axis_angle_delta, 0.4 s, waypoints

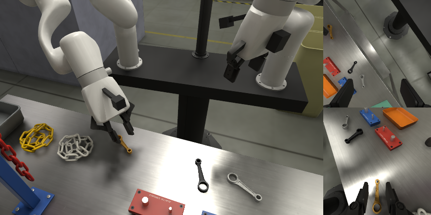R 579 -146 69, 36 52 -78, 82 -57 0, 36. L 443 146 229, 1 -13 -99, -77 63 -9, 89. Camera 939 72 545, -70 -19 -69, -25 97 -2

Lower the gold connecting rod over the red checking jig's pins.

right position: 0.0 0.0 -0.8; rotation: 0.00 0.08 -1.00 0.5; gripper: 2.3
left position: 0.0 0.0 0.0
